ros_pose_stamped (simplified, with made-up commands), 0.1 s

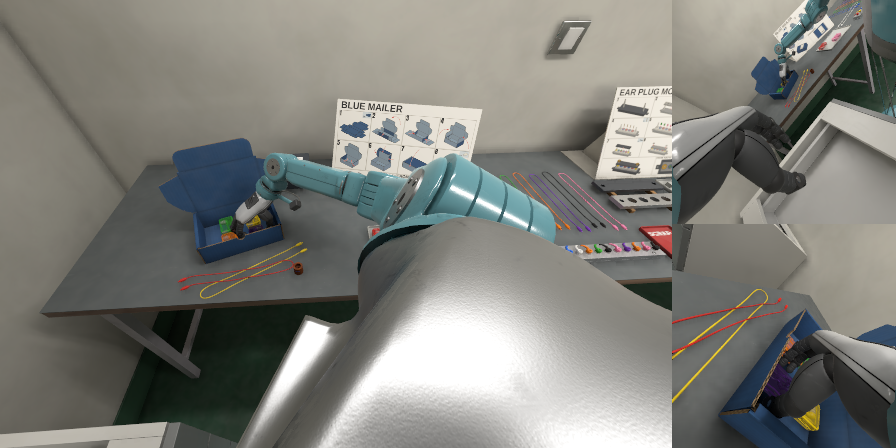R 498 -455 822, 8 -7 -99, 68 73 0, 52, tips 15 14 124, 21 81 126, 4 81 125. L 467 229 1097, -2 0 -100, -24 97 1, 52, tips 15 -13 125, 21 -80 125, 4 -80 125. Base. Head -67 47. Camera 88 -74 1396, 27 -63 -73, -92 -39 0
right_pose: {position: {x: 0.4976, y: -0.4547, z: 0.8223}, orientation: {x: 0.366, y: 0.929, z: -0.020, w: 0.048}}
right_gripper: {position: 0.0519}
right_thumb: {thumb_x: 0.0152, thumb_y: 0.0136, thumb_z: 0.1243}
right_index: {index_x: 0.0215, index_y: 0.0805, index_z: 0.1258}
right_middle: {middle_x: 0.0037, middle_y: 0.0806, middle_z: 0.1254}
left_pose: {position: {x: 0.4669, y: 0.2287, z: 1.0973}, orientation: {x: 0.119, y: -0.993, z: -0.002, w: 0.009}}
left_gripper: {position: 0.0518}
left_thumb: {thumb_x: 0.0147, thumb_y: -0.0134, thumb_z: 0.1245}
left_index: {index_x: 0.0209, index_y: -0.0803, index_z: 0.1254}
left_middle: {middle_x: 0.0037, middle_y: -0.0800, middle_z: 0.1254}
base: {forward: 0.0000, left: 0.0000, turn_left: 0.000}
head: {pan: -1.168, tilt: 0.812}

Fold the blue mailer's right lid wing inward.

right_pose: {position: {x: 0.4973, y: -0.4516, z: 0.8543}, orientation: {x: 0.366, y: 0.929, z: -0.020, w: 0.048}}
right_gripper: {position: 0.0525}
right_thumb: {thumb_x: 0.0154, thumb_y: 0.0136, thumb_z: 0.1243}
right_index: {index_x: 0.0214, index_y: 0.0808, index_z: 0.1258}
right_middle: {middle_x: 0.0038, middle_y: 0.0808, middle_z: 0.1253}
left_gripper: {position: 0.0521}
left_thumb: {thumb_x: 0.0146, thumb_y: -0.0137, thumb_z: 0.1247}
left_index: {index_x: 0.0209, index_y: -0.0796, index_z: 0.1249}
left_middle: {middle_x: 0.0037, middle_y: -0.0802, middle_z: 0.1254}
